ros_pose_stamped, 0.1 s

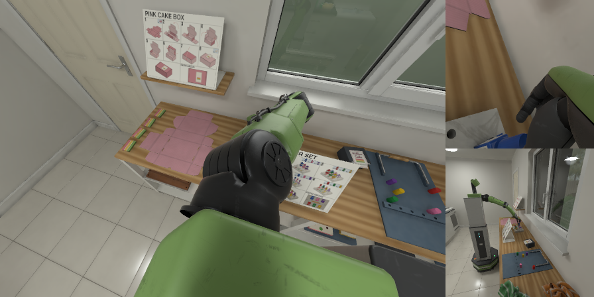R 88 -743 857, -16 -14 -98, 66 -75 1, 26, tips 10 16 125, 15 70 125, 6 43 74, -10 40 66. Base. Head -72 56. Camera 69 -68 1585, 17 -53 -83, -95 -31 0
pose: {position: {x: 0.0885, y: -0.7425, z: 0.8569}, orientation: {x: 0.931, y: 0.348, z: -0.100, w: 0.040}}
gripper: {position: 0.0259}
thumb: {thumb_x: 0.0105, thumb_y: 0.0158, thumb_z: 0.1249}
index: {index_x: 0.0153, index_y: 0.0702, index_z: 0.1251}
middle: {middle_x: 0.0062, middle_y: 0.0432, middle_z: 0.0739}
ring: {ring_x: -0.0102, ring_y: 0.0404, ring_z: 0.0655}
base: {forward: 0.0000, left: 0.0000, turn_left: 0.000}
head: {pan: -1.257, tilt: 0.977}

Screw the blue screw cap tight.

pose: {position: {x: 0.0792, y: -0.7356, z: 0.8580}, orientation: {x: 0.931, y: 0.349, z: -0.106, w: 0.024}}
gripper: {position: 0.0166}
thumb: {thumb_x: 0.0185, thumb_y: 0.0257, thumb_z: 0.1237}
index: {index_x: 0.0151, index_y: 0.0695, index_z: 0.1254}
middle: {middle_x: 0.0063, middle_y: 0.0435, middle_z: 0.0732}
ring: {ring_x: -0.0102, ring_y: 0.0405, ring_z: 0.0654}
base: {forward: 0.0002, left: 0.0000, turn_left: 0.002}
